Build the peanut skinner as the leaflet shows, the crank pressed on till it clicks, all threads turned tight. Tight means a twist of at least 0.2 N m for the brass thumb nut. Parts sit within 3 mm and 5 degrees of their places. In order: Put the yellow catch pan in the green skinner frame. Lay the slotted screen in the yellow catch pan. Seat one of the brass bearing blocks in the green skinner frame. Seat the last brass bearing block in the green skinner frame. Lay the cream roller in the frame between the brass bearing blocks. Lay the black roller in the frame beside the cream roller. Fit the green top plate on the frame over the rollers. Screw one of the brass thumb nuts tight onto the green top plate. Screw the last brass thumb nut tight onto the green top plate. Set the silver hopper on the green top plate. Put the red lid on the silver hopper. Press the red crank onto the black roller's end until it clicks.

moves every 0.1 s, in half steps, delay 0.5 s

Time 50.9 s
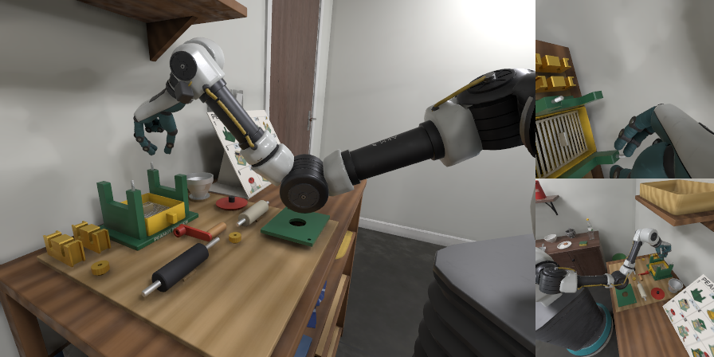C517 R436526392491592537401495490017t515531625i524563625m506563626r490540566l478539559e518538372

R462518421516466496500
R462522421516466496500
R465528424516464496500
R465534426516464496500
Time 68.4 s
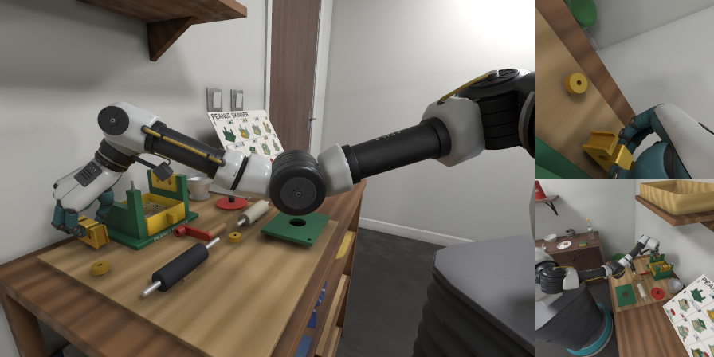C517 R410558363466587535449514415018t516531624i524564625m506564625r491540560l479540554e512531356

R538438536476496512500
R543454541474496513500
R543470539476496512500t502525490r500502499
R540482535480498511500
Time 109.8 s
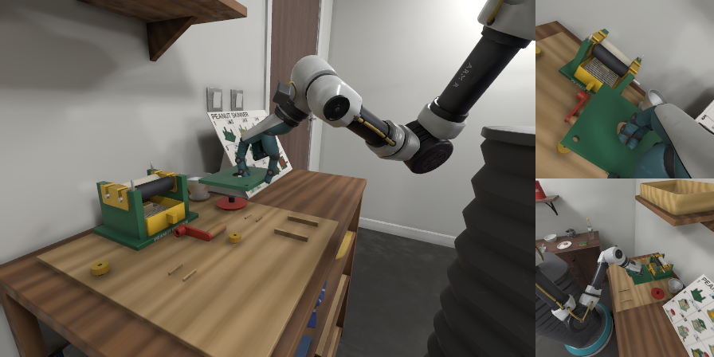C517 R490536381498600501411498545034t515522624i524571625m507571625r490542556l478541551e584521391

R402492502
R405496501501500506500
R418498500
R432500500
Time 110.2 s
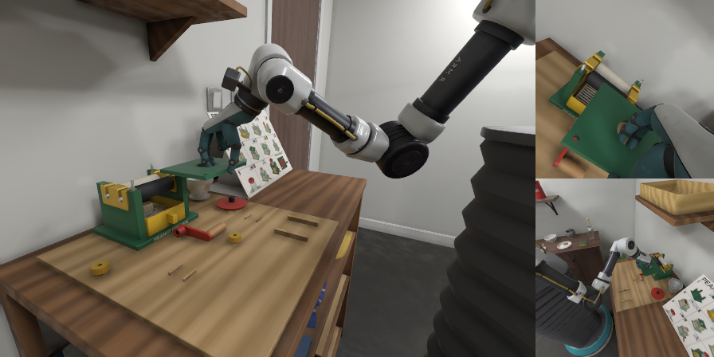C517 R470532382498600501411497545034t515522624i524571625m507571625r490542556l478541551e564521380

R449498500
R465498499
R481496499
hold
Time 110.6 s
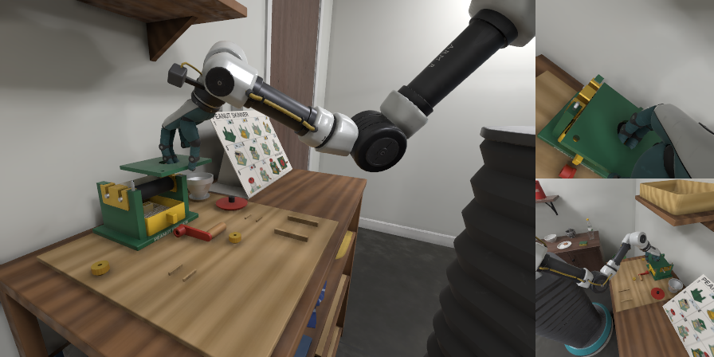C517 R452531382497600501411497545034t515522624i524571625m507571625r490542556l478541551e548514370

hold
hold
hold
hold
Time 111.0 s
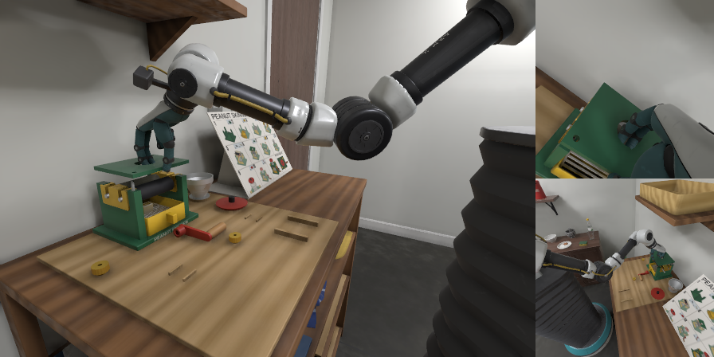C517 R438532382496600502411496545034t515522624i524571625m507571625r490542556l478541551e539508365

R504492499
R506492500t504523494r500501500
hold
hold
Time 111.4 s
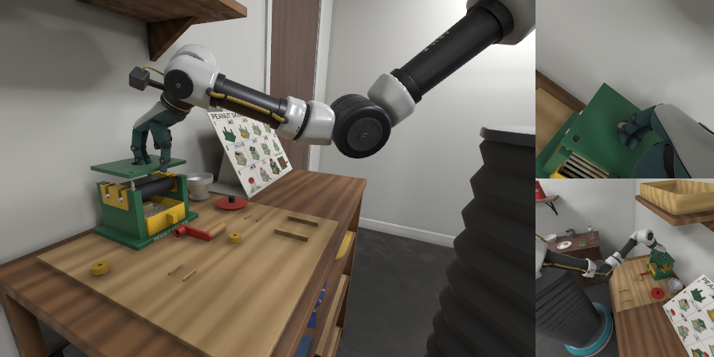C517 R437532382496600502411495545034t515522624i524571625m507571625r490542556l478541551e538508365

hold
R502494500
R502496500
R502500500500498500500
R502504500500496500500
R502504500t501523494
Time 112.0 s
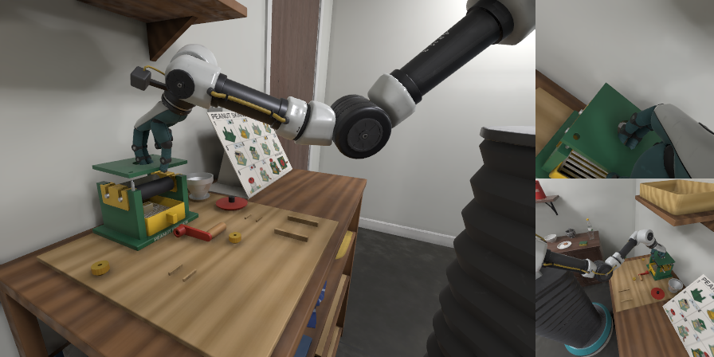C517 R437532382496600502411495545034t517522624i524571625m507571625r490543556l478541551e539508365

R502502500
R504502499
R503504497
R503506497
R502506500
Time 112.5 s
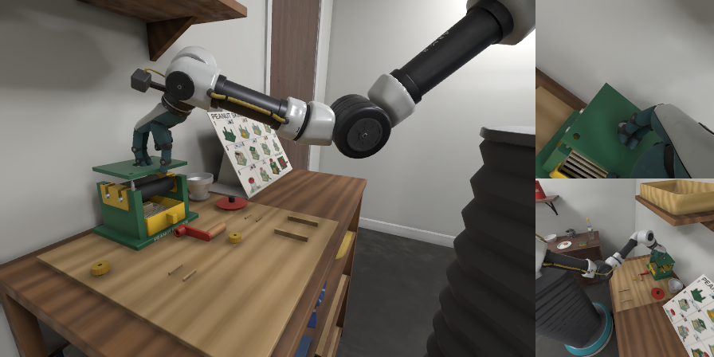C517 R437533383496600502410496544034t517522624i524571625m507571625r490543556l478541551e539508365

R504504501
R502500500
hold
R501494498
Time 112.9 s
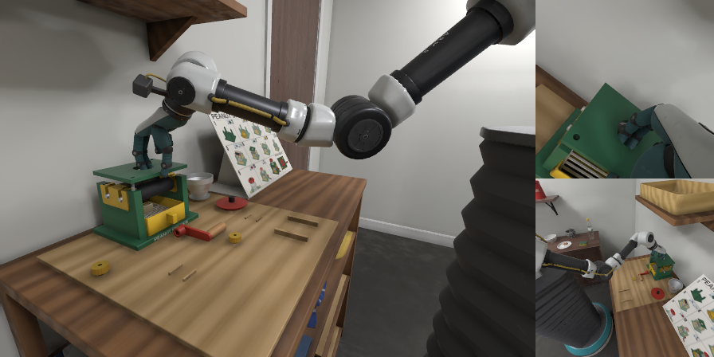C517 R437535383496600502410496543034t516522624i524571625m507571625r490543556l478541551e539508366

R503496495
hold
R505496497
R506496499
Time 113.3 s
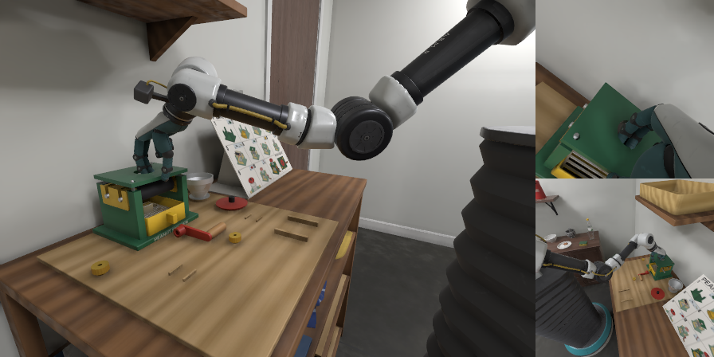C517 R437537383496600502410496543034t516522624i524571625m507571625r490543556l478541551e539509366

R504498499
R502500500
R502500500
R502498500
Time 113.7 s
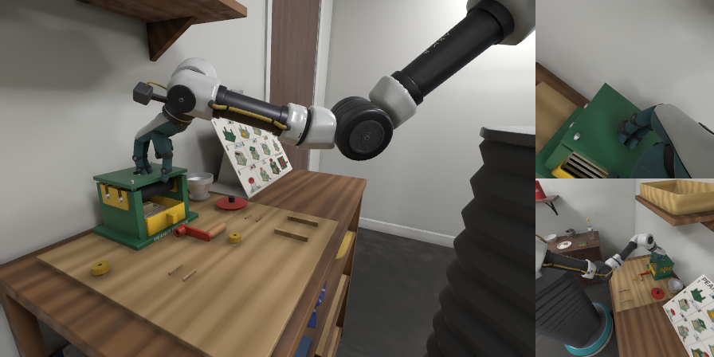C517 R437538383496600502410496543034t516522624i524571625m507571625r490543556l478541551e539509365

hold
hold
hold
Rt500523494
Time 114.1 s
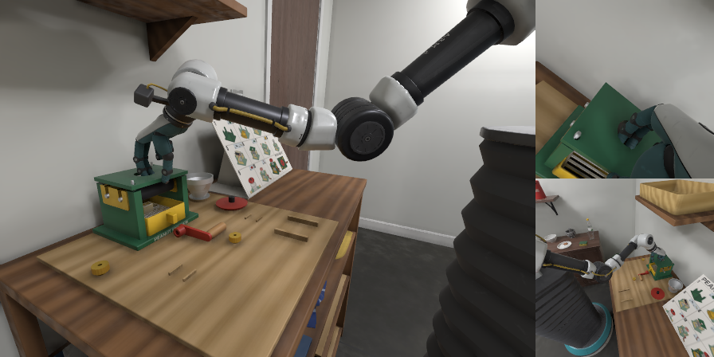C517 R437539383496600502410496543034t516522624i524571625m507571625r490543556l478541551e540509365

R504494499
R502496501500498502500
R503496503501498504500
R502496501
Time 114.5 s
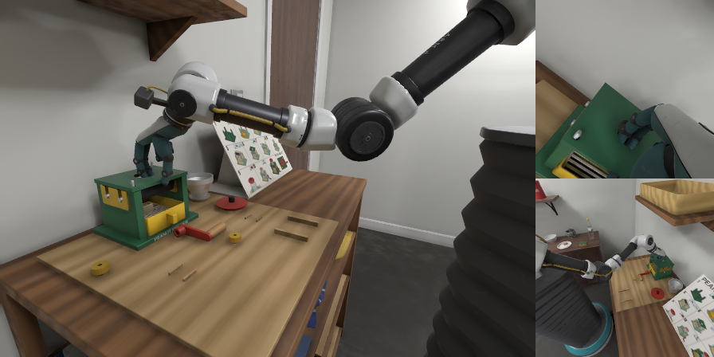C517 R437539383496600502410496543034t516522624i524571625m507571625r490543556l478541551e540509365

hold
R502496500
R503496497
hold
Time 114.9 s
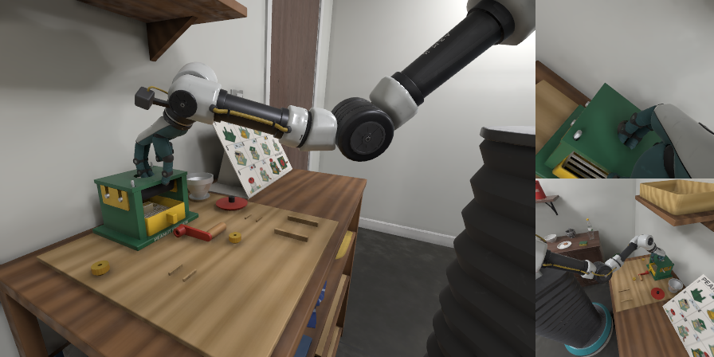C517 R437540383496600501410495543034t516522624i524571625m507571625r490543556l478541551e540509366

R504496499
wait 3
R502496501500500500500t500511498i499494499m499494499
Rt500499500i500499500m500499500
Rt500498500i500502500m500502500
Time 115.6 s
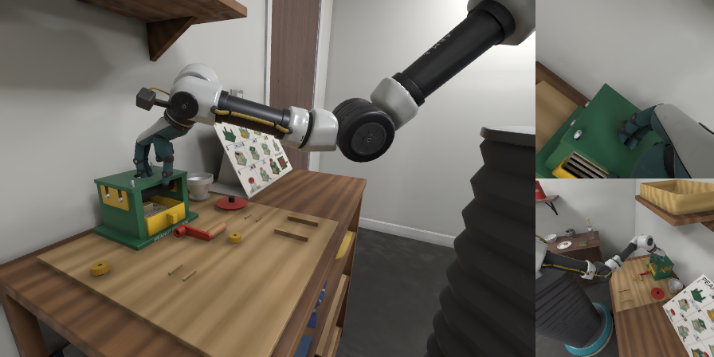C517 R437540383495600502410495543034t516522624i524571625m507571625r490543556l478541551e540509366

Rt500496500i500504500m500504500
Rt499494500i500507500m500508500r500499502l500499501
R503496497t499494500m500506500r500498504l501497503
Rt499497500i499504500r500499503l500498505
Ri499501500r500499506
Rt500501500l500500502
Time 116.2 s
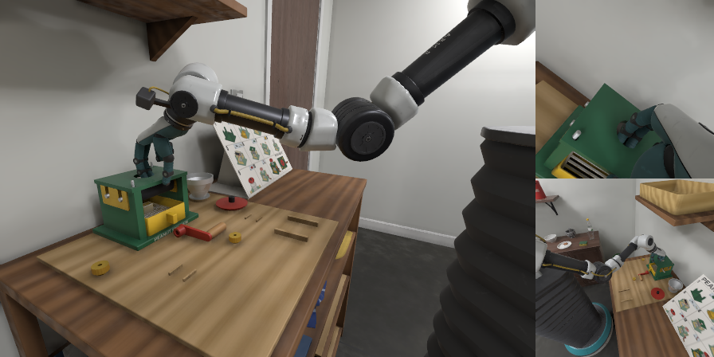C517 R437540383495600501410495543038t516519624i524572625m507572625r490543556l478541551e540509366

R501492498r500499505l501500502
R503486497r500500502
R504478499r500500502l500500502
R504468499l500500502
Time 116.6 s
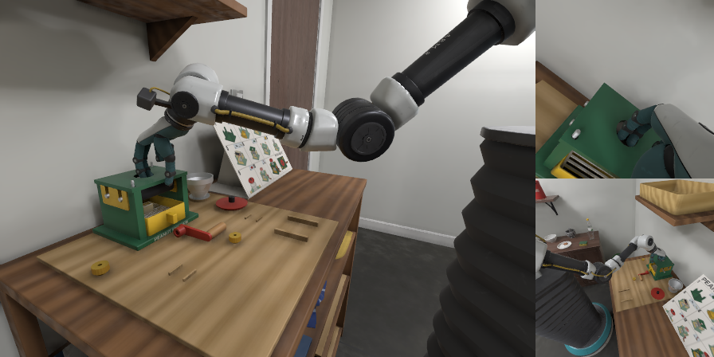C517 R437540383495600502410495543050t515514624i524579625m507579626r490541560l478539555e540509366

R504456499
R501446498l500500502
R502444500
R503450497
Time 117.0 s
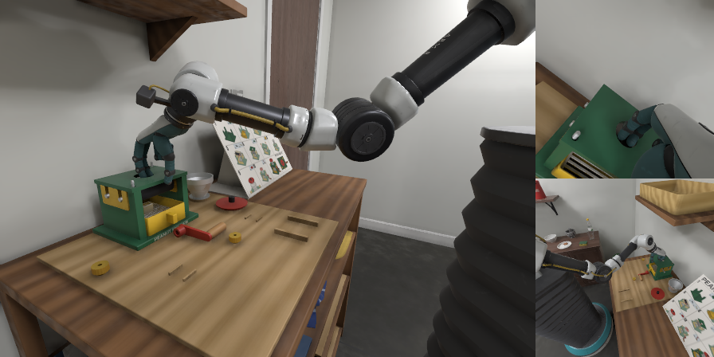C517 R437538383495600502410495543049t515515624i524579625m507579626r490540565l479539557e540509366

R503462497
R503474497
hold
hold
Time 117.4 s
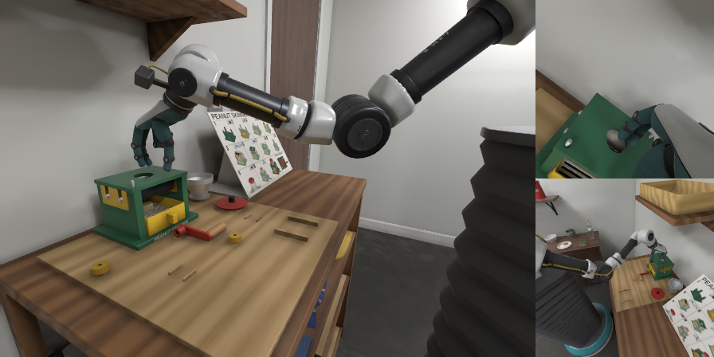C517 R437530383495600502410495543049t515515624i524579625m507579626r490541566l478539559e539508366

hold
B499498504
B496492516
R502496500 B492483533
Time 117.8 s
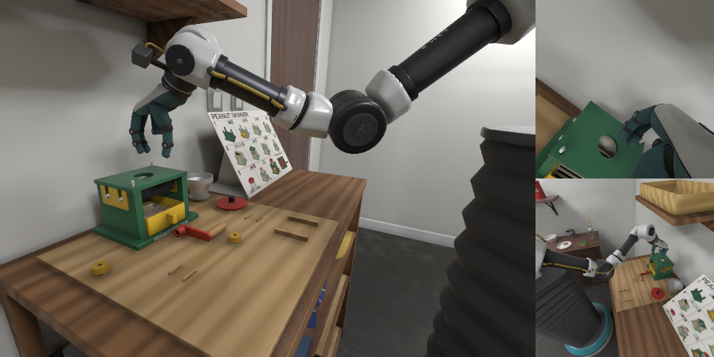C517 R437524383495600502410495543049t515515624i524579625m507579626r490541566l478539560e537506367

B488475548
B486468559
B484465566
B484465567
B486468562
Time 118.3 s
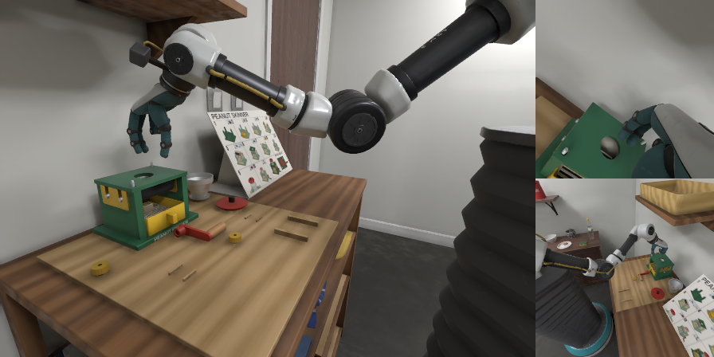C517 R436524380495600502409495541049t515515624i524579625m507579626r490541566l478539560e536506367

B488473553
B491480539
B495489521
hold
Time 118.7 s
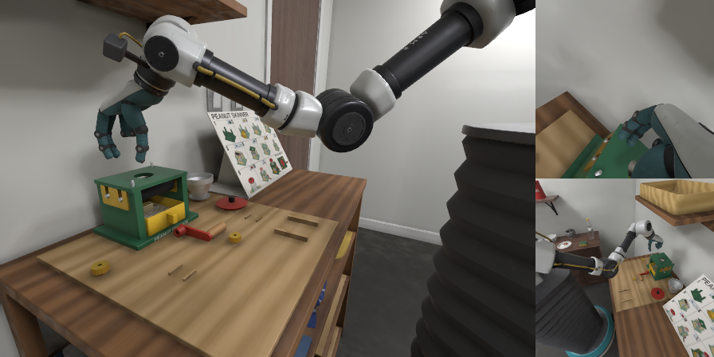C517 R429524366495600501404495526049t515515624i524579625m507579626r490541566l478539560e530506368

hold
hold
hold
hold
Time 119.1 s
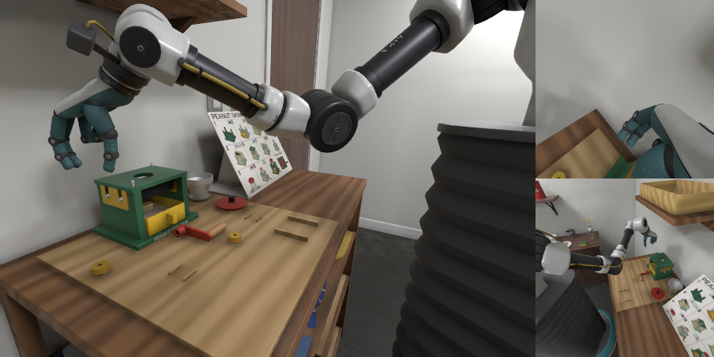C517 R424524349495600500401495510049t515515624i524579625m507579626r490541566l478539560e524506367

R502508501500494500500t500505500i500496500m500496500
R505520495500486500500t500506499i500497499m500497499l501500499
R508540490501476498500t500504500i500496500m500496500l501500500
R510556489501466498500t500507499i500496500m500496499r500500499l500500499
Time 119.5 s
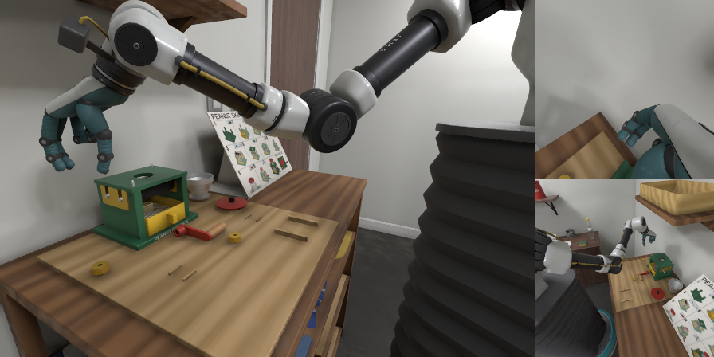C517 R424524347495600500401495509049t515515624i524579625m507579626r490541566l478539560e523506367

R511576487501454496500t500499500i500501500m500500501r499500500l500500501
R511586487501448496500t500499500i501500500m500500501l500500501
R509582487501450498500i500501500m500501500r500500501l500500501
R510570489500458498500
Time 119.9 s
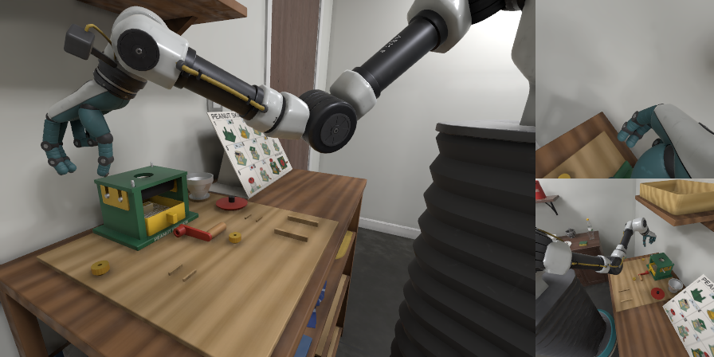C517 R424526348495600500400495505043t515518624i524576625m506576625r490541566l479539560e524506368

R508548490500470498500l500500499
R507530494500480500500
R505512495500490500500
R504502499500496500500
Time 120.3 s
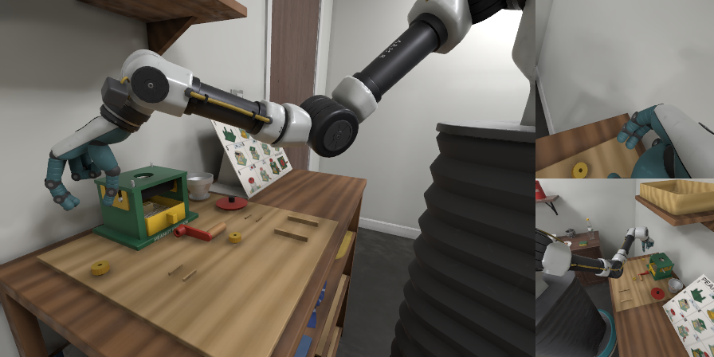C517 R426541345498600500403498475039t515521624i524575625m507575626r490540566l479539560e526509372

hold
hold
R504508499
R503524497
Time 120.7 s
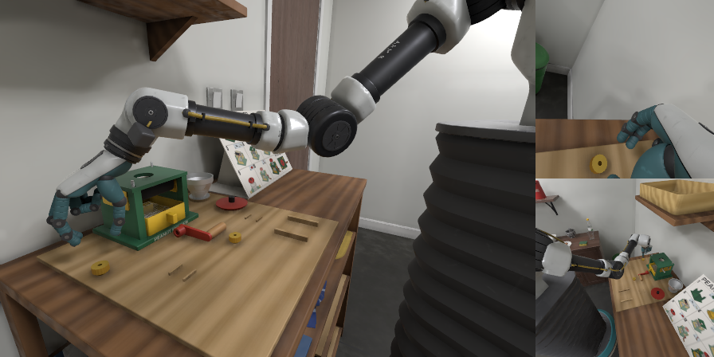C517 R427552343500600500411500455040t515520624i524575625m506574625r490540566l478539560e526509373

R505540497
R503544497
R503542497
R504532499
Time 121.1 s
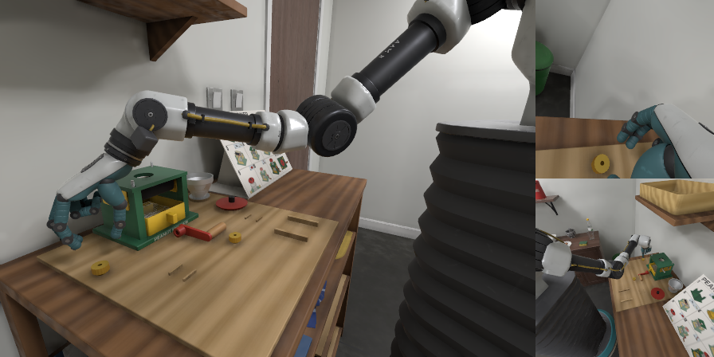C517 R427554343500600500412500452040t515520624i524575625m506574625r490540566l478539559e526509373

R504520499
R504510501
R502502500
hold
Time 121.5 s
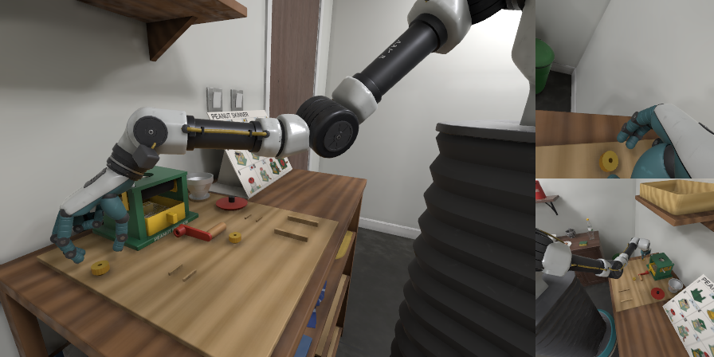C517 R427561343500600500412500452040t515520624i524575625m506574625r490540566l478539559e526509371

hold
hold
hold
Rt500504500i500496500m500496500
